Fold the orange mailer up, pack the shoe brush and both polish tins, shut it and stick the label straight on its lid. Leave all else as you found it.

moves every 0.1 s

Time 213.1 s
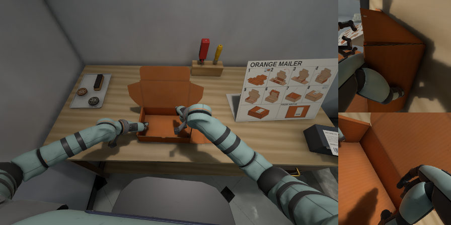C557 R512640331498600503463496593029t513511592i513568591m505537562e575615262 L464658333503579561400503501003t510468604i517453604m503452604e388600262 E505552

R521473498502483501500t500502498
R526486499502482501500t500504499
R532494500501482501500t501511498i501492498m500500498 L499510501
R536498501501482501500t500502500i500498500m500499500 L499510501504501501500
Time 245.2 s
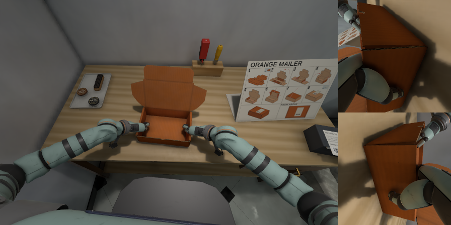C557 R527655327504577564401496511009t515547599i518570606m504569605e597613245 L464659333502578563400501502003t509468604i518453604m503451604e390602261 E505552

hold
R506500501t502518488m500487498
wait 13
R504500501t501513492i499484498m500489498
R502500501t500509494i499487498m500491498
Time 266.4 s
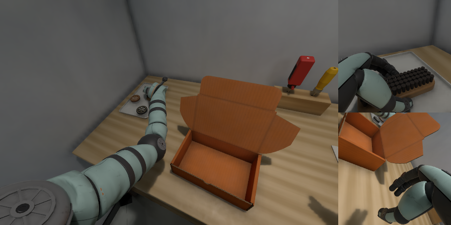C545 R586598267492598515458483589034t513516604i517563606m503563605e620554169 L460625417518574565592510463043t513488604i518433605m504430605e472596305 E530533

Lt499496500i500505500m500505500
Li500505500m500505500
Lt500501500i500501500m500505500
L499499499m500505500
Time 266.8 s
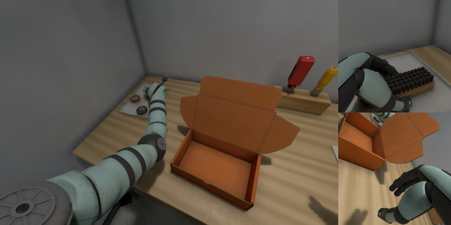C545 R586598267492598515458483589034t513516604i517563606m503563605e620554169 L460625417518574565592510463038t513486604i518436606m504435605e472596305 E530533

L499492499m500505500
L499483499m499505500
L499475497t500496500i500502500m499500500
L499470495t501490499i500507499m500501499
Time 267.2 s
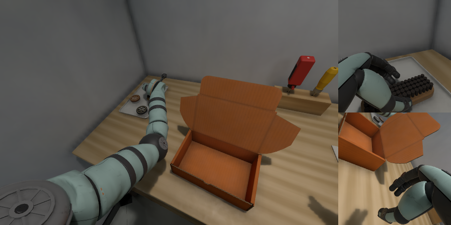C545 R586598266492598515458483589034t513516604i517563606m503563605e620554169 L460619417518574565593510463036t513487604i518437605m503439605e475595305 E530533

L498468491t501484497i500511498m500503499
L496470489t500499500i500502500m500502500
L498481492t499499501i500503501m500504501
Lt499501502m500503501
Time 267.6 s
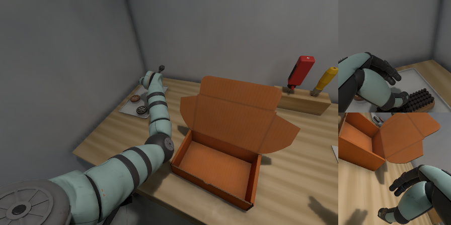C545 R586598267492598515458483589034t513516604i517563606m503563605e620554169 L459608413518574565592510463024t513479604i518443605m503441605e479594303 E530533

Li500504500m500504500
L498499500t500496500i500506500m500505500
Lt500494500i500506500m500505500
Lt500494500i500505500m500505500
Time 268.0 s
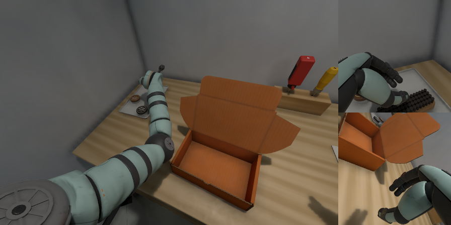C545 R586598266492598515458483589034t513516604i517563606m503563605e620554169 L459608413518574565593510463014t513475605i518449606m503447605e479594303 E530533

Lt500495500i500506500m500505500
Lt500495500i500506500m500505500
Lt500495500i500506500m500505500
Lt500495500m500505500
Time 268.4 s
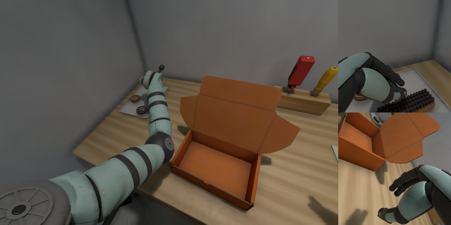C545 R586598266492598515458483589034t513516604i517563606m503563605e620554169 L459608413518574565593510463002t513469605i518456606m503453605e479594303 E530533

L499497499t500504500i500493500m500496500
L498494500t500511500i500489499m500488500
L497494501t500516499i500482500m500487499
L497496500t500518500i500480500m500486500
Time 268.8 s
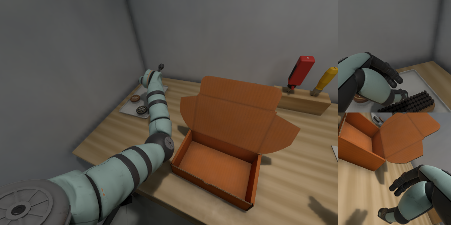C545 R586598266492598515458483589034t513516604i517563606m503563605e620554169 L459607414518574565593510463018t513477605i518447605m503445605e479593304 E530533

Lt500517500i500481500m500484500
Lm500487501
Lm500492500
hold
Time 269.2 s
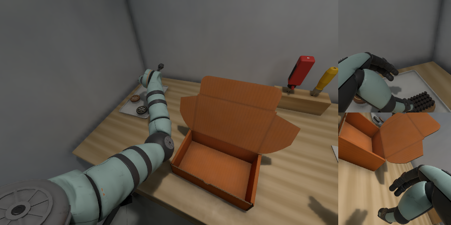C545 R586598266492598515458483589034t513516604i517563606m503563605e620554169 L459607414518574565593510463051t513493605i518428605m503429606e479593304 E530533

hold
L498495501501500499500
L497486504503500498500e491499506
L496476508506499496500e482501509
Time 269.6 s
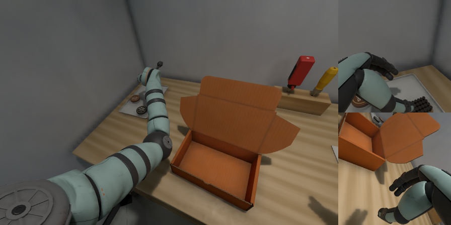C545 R586598267492598515458483589034t513516604i517563606m503563605e620554169 L458603415519572567593509464053t513494605i518428605m503428605e478593305 E530533

L497470511508499495500e474503512
L500469511508500495500e467503513
L504475508507502496500e461503513
L508486503504503497500e457502511
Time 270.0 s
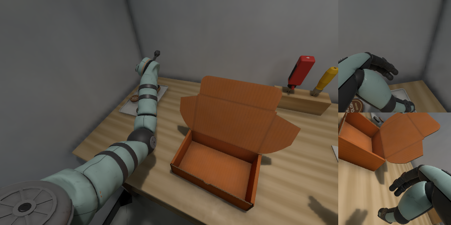C545 R586598266492598515458483589034t513516604i517563606m503563605e620554169 L460591420523563574593507465053t513494605i518428605m503428605e464595310 E530533

L509501498499503499500e455501509
L505517494495503501500e456500507
L500528490493501503500e459499504
L495532488492500504500e465497502
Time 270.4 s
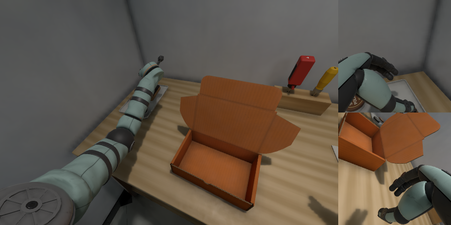C545 R586598266492598515458483589034t513516604i517563606m503563605e620554169 L462600417522568570593508463053t513494605i518428605m503428605e446595313 E530533

L491530489492499504500e473496501
L491521491494499503500e483497501
L495510494e493498501
hold
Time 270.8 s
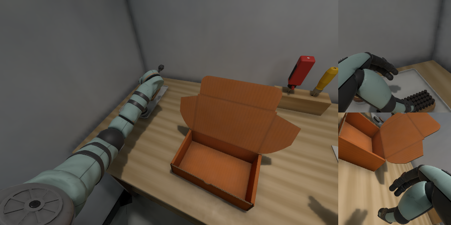C545 R587598267492598515458483589034t513516604i517563606m503563605e620554169 L459608414518574565593509463053t513494605i518428605m503428605e438595312 E530533

hold
L499498499
hold
L500506501
L503518505
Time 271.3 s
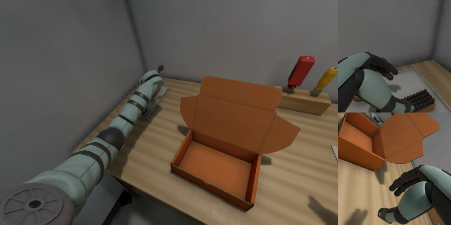C545 R587598267492598515458483589034t513516604i517563606m503563605e620554169 L459610414519574565593509463053t513494605i518428605m503428605e438595313 E530533

L504526506
L503528504
L500524501
L499518500
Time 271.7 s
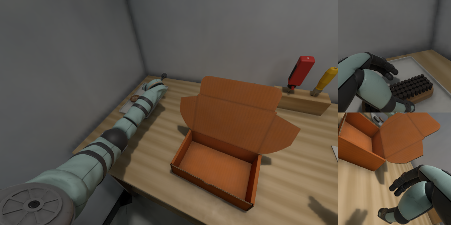C545 R586598267492598515458483589034t513516604i517563606m503563605e620554169 L460622417519574565593509463053t513494605i518428605m503428605e440595312 E530533

L499511499
hold
hold
hold
Lt500496500i500505500m500505500
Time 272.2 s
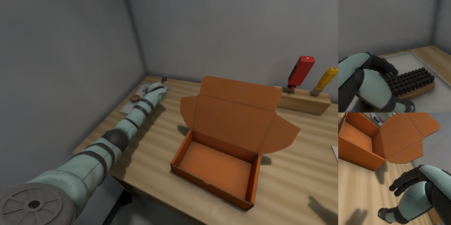C545 R586598267492598515458483589034t513516604i517563606m503563605e620554169 L460625417519574565593509463053t513494605i518428605m503428605e441595312 E530533

hold
Lt500496500i500505500m500505500
Lt500496500i500505500m500505500
Lt500496500i500505500m500505500
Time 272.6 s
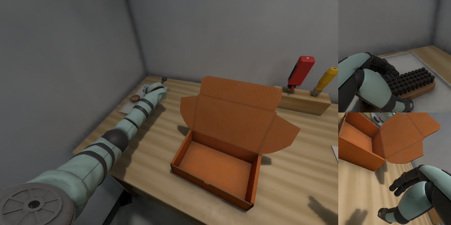C545 R587598267492598515458483589034t513516604i517563606m503563605e620554169 L460625417519574565593509463043t513489605i518434605m503434605e441595312 E530533

Lt500496500i500505500m500505500
Lt500496500i500505500m500505500
Lt500501500i500505500m500501500
Lt500499500i500501500m500501500
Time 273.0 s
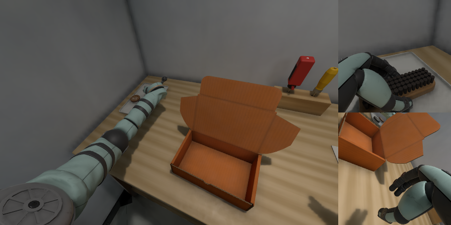C545 R587598267492598515458483589034t513516604i517563606m503563605e620554169 L460625417519574565593509463037t513488605i518440605m503438606e441596312 E530533

Lt500492499i500503499m500503499
Lt501485497i499506498m500505498
Lt501487498
Lt500488498i500506499m500507498
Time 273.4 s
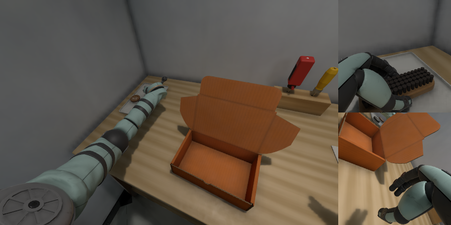C545 R586598267492598515458483589034t513516604i517563606m503563605e620554169 L460625417519574565593509463033t513485604i518441605m503438605e441595312 E530533

hold
Lt500488498
Lt500487498m501507498
Li499506499
L500493499
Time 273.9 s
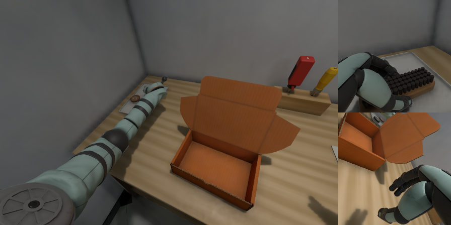C545 R587598267492598515458483589034t513516604i517563606m503563605e620554169 L460625417519574565593509463033t513485605i518441605m503438605e441595312 E530533

L500483499t500486497
L501472496500502500500m500508498e493496503
L503464491500506500500t501485497
L503467488500511500500t501484497i500508498
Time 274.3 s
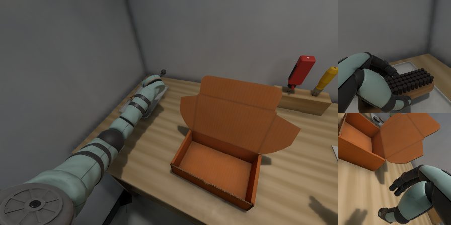C545 R586598266492598515458483589034t513516604i517563606m503563605e620554169 L462612414523574563590509457033t513485604i518441605m503438605e437595312 E530533

L502479488500516500500m501509498
L501489488500519500500
L500492486500520500500
L500493484500519499500
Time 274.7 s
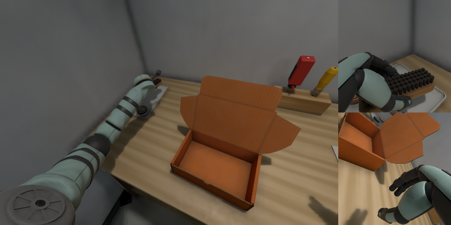C545 R586598266492598515458483589034t513516604i517563606m503563605e620554169 L463608408539574555575509435032t513485604i518442605m503438606e425597308 E530533

L500493482500519499500
L500493480500520500500e466493490
L499494479500520500500e466489490
L499494478500520499500
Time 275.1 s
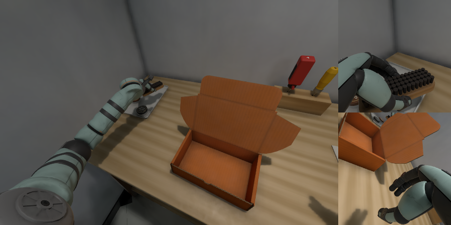C545 R587598267492598515458483589034t513516604i517563606m503563605e621554169 L463606400552574542554509416032t513485604i518442605m504438606e411595304 E530533

L500494477500520499500
L500495476500520500500
L500495476500520500500
L501495475499519499500
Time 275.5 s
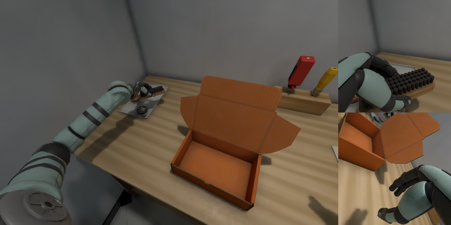C545 R587598267492598515458483589034t513516604i517563606m503563605e621554169 L464605389562574525527509404032t513485604i518442605m504438606e399589298 E530533

L501496475499519499500
L501496476500520499500
L502495477500520500500
L503495475500520500500
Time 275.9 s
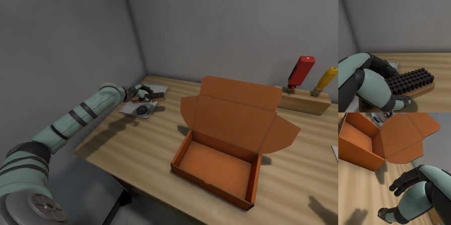C545 R587598267492598515458483589034t513516604i517563606m503563605e621554169 L465604378566575505498509400032t513485604i518442605m504438606e390581295 E530533

L504496471500520499500
L505496465500519499500
L507496456500519500500
L509495449500520500500
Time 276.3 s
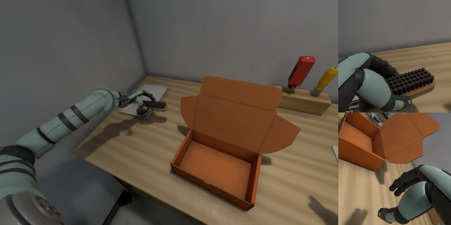C545 R587598267492598515458483589034t513516604i517563606m503563605e621554169 L468603361565574487470509405032t513485604i518442605m504438606e384577290 E530533

L510495447499520499500
L512496447499519499500
L516497449499519500500e497507491
L522498454500520500500e503508500
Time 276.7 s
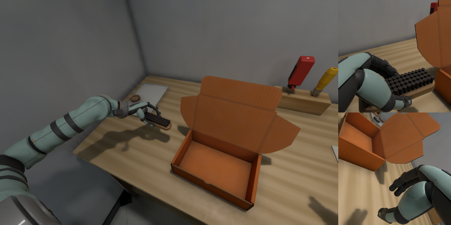C545 R587598267492598515458483589034t513516604i517563606m503563605e621554170 L474602338559574469445509417032t513485604i518442605m504438606e381578284 E530533

L529498461500520500500e509506511
L536497467499513500500e512504517
L542498470499501500500e513502518
L546499470499494500500e517507519
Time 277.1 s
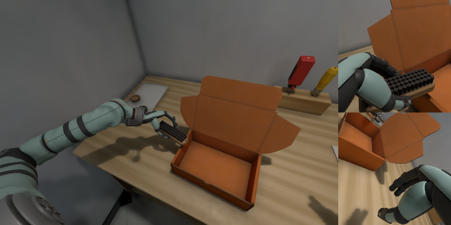C545 R587598267492599515458483589034t513516604i517563606m503563605e621554169 L491603324554575462436508424032t513485604i518442605m504438606e385579289 E530533

L547498470500492499500e525521518
L548498471500492499500e535535517
L548499472500492499500e545542515
L548499472500492499500e553543512
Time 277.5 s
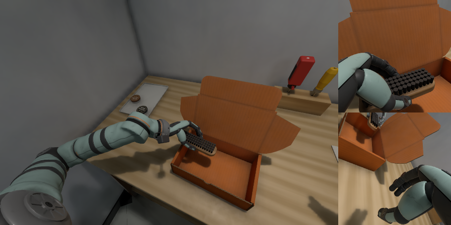C545 R587598267492599515458483589034t513516604i517563606m503563605e621554170 L512603312559574468445508417032t513485604i518442605m504438606e399592296 E530533

L549499472500493499500e560541509
L538498478501495499500
L517497489501497500500
hold
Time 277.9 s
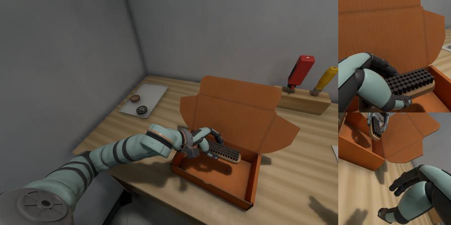C545 R586598267492598515458483589034t513516604i517563606m503563605e620554170 L524603305561574473451509413032t513485604i518442605m504438606e417604299 E530533

hold
hold
hold
L500499499
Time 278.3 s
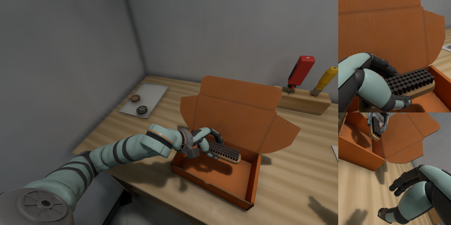C545 R587598267492598515458483589034t513516604i517563606m503563605e620554170 L524603305561574473451509413032t513485604i518442605m504438606e418604299 E530533

L500499500
hold
hold
hold
L499513500
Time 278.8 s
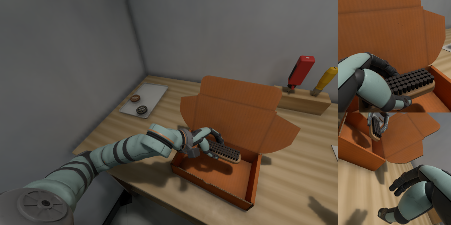C545 R587598267492598515458483589034t513516604i517563606m503563605e620554170 L524603305561574473451509413032t513485604i518442605m504438606e418604299 E530533

L499527500
L499531500
L499530500
L499527499m500509497
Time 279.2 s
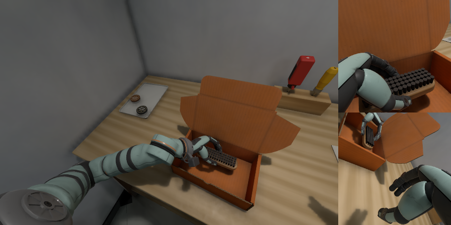C545 R587598267492598515458483589034t513516604i517563606m503563605e620554170 L524616305561574472451509414032t513485604i518442605m504438606e415609291 E530533

L499522499
L499515499
L499509500
L499504500
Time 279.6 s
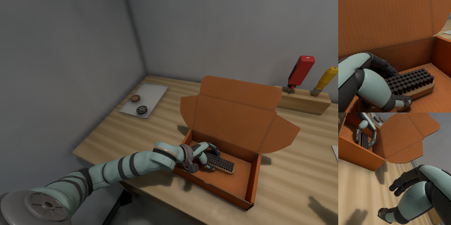C545 R587598267492598515458483589034t513516604i517563606m503563605e620554170 L524624305561574473451509413032t513485604i518442605m503438606e414612287 E530533

hold
hold
Lt501487498i499505499m500507498
Lt500496500i500502500m500502500
L500498499t500501500i500499500m500499500
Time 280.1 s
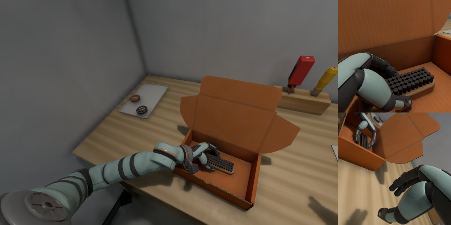C545 R587598267492598515458483589034t513516604i517563606m503563605e620554170 L524625305561574473451509413034t513486605i518441605m503438606e414612287 E530533

Lt500501500m500499500
Lt500501500i500498500m500498500
L499498500t500502500i500497500m500498500
Lt500505499i500492500m500494499
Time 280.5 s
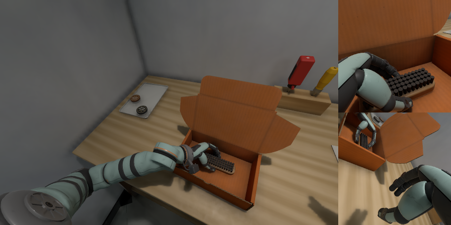C545 R587598267492598515458483589034t513516604i517563606m503563605e620554170 L524624305561574473451509413039t513488605i518439605m503435606e414612287 E530533

Lt500510499i500487500m500489499
Lt500514500i500483500m500485499
Li500486500m501488500
hold
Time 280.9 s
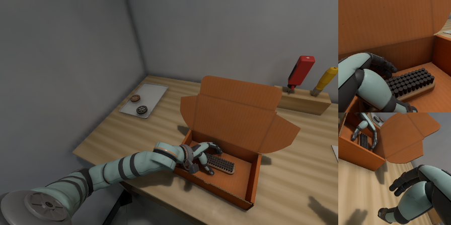C545 R587598267492598515458483589034t513516604i517563606m503563605e620554170 L524624305561574473451509413069t513502604i518420605m503420605e414612287 E530533

Lm500497500
Lm500498500
hold
L499494499m500498500
L499475499
L499456501m500500499
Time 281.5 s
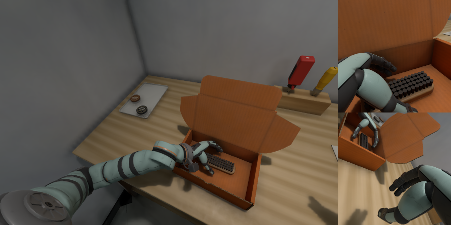C545 R587598267492598515458483589034t513516604i517563606m503563605e620554170 L524620305561574473451509413072t513503604i518419605m503417605e415611289 E530533

L494450505501501501500m500501500
L488453510502503503500
L483471513503508505500
L478489515504513507500
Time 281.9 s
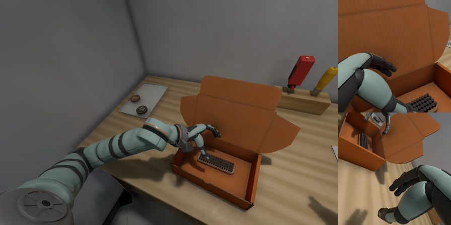C545 R587598267492598515458483589034t513516604i517563606m503563605e620554170 L520603309556578472445509417072t513503604i518419605m503418605e413599301 E530533

L472496517505516508500
L468497520505516508500
L463498523505515508500
L460498524505515508500
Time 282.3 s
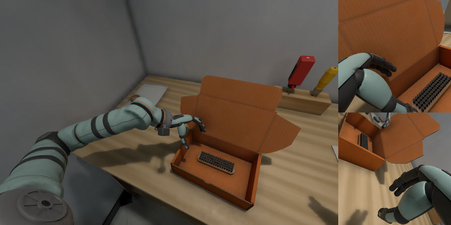C545 R587598267492598515458483589034t513516604i517563606m503563605e620554169 L506602318539586467427507432072t513503604i518419605m503418605e400581304 E530533

L459498524505516508500
L459498524505516508500e485478495
L460498525505514508500
L461499525505512507500
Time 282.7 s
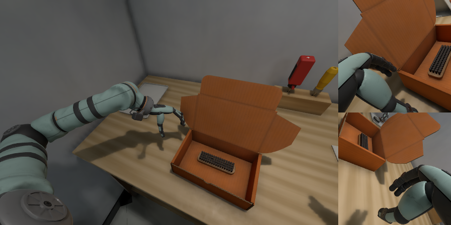C545 R587598267492598515458483589034t513516604i517563606m503563605e621554169 L488602329521592467413502451072t513503604i518419605m503418605e392569302 E530533

L462500529505506506500
L462500534505500505500
L464502537504497504500
L467503540504496504500
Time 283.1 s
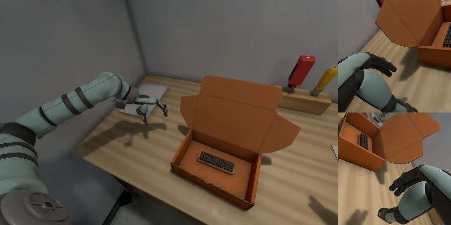C545 R587598267492598516458483589034t513516604i517563606m503563605e621554169 L471602344514595473411500454072t513503604i518419605m503418605e388565299 E530533

L469503541506495504500
L470504541507494505500
L470507541509492507500
L472509541511490508500
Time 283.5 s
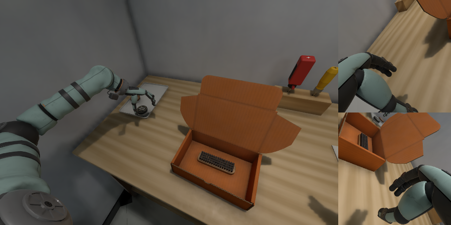C545 R587598267492598515458483589034t513516604i517563606m503563605e621554169 L458604363510598483416499446072t513503604i518419605m503418605e390565301 E530533

L474511541513489509500
L477512539513490509500
L486509523508494506500
L495504507
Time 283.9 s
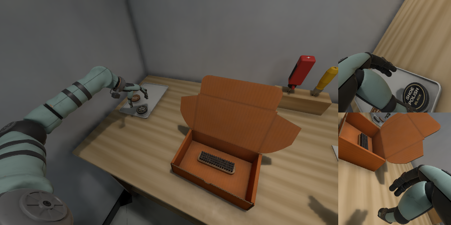C545 R587598266492599515458483589034t513516604i517563606m503563605e621554169 L449608379501600499423500436072t513503604i518419605m503418605e392567303 E530533

L499501500501499501500
hold
hold
hold
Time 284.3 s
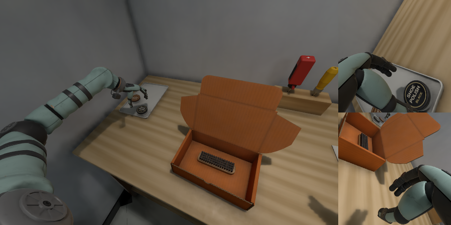C545 R587598266492598515458483589034t513516604i517563606m503563605e621554169 L448609379500600500424500436072t513503604i518419605m503418605e393568303 E530533

L501499498
hold
hold
hold
L500504499500508500500t500499500i500501500m500501500
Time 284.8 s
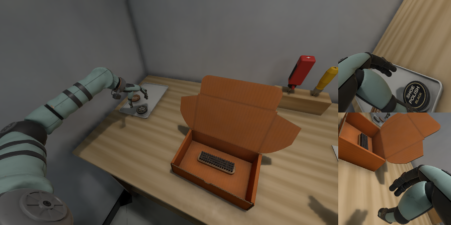C545 R587598266492598515458483589034t513516604i517563606m503563605e621554169 L449609379500600500424500435072t513503604i518419605m503418605e392568303 E530533

L500510499500516500500
L499513500500518500500
L499514500500518500500
L500515499501516500500
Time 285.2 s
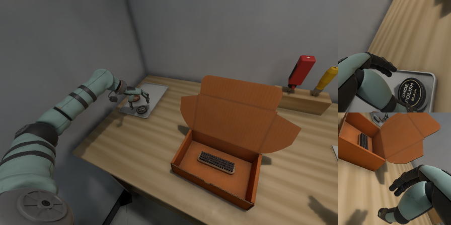C545 R587598266492598515458483589034t513516604i517563606m503563605e621554169 L448615379500600499410500457070t513502605i518420605m503419605e397574305 E530533

L500516498501513500500
L500516499500508500500
L500516499
L500510499
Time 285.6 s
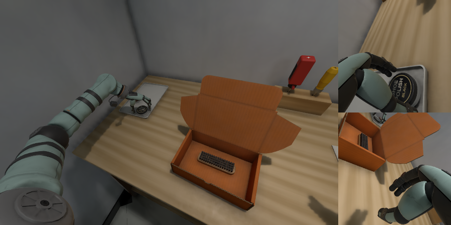C545 R587598266492598515458483589034t513516604i517563606m503563605e621554169 L448623379500600500405500469070t513502605i518420605m503419605e401578306 E530533

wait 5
L499498499
Lt499499500
Lt500499500
hold
hold
L500498499t500495500i500506500m500505500
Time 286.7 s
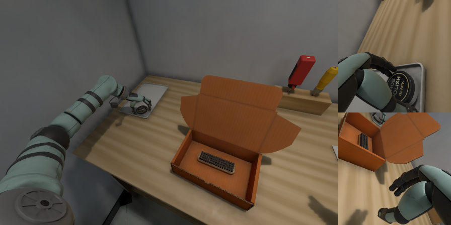C545 R587598266492598515458483589034t513516604i517563606m503563605e621554169 L448624379500600500405500469069t513501604i518420605m503419605e401579306 E530533

hold
Lt500495500i500506500m500505500
Lt500495500i500506500m500505500
Lt500495500i500506500m500505500
